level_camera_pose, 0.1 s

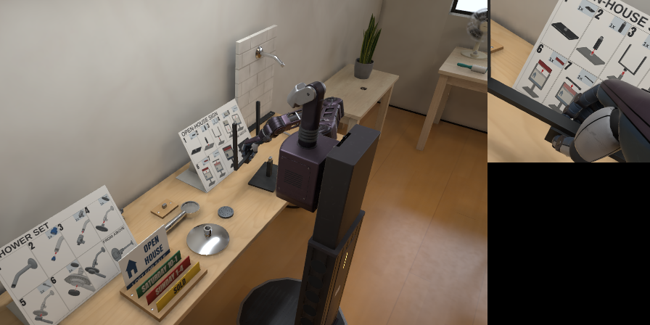R 48 1010 1467, -15 95 -27, -88 0 47, 13, tips 14 30 103, 20 55 106, 3 56 105, -10 50 102, -23 51 91. Base. Camera 1161, 2 58 82, 100 -3 0
R512753617485595473412500547013t500500500i500500500m500500500r500500500l500500500 B500500500

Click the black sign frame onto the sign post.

R524752623485595473411499546000t504526487i498482493m500491497r500499500
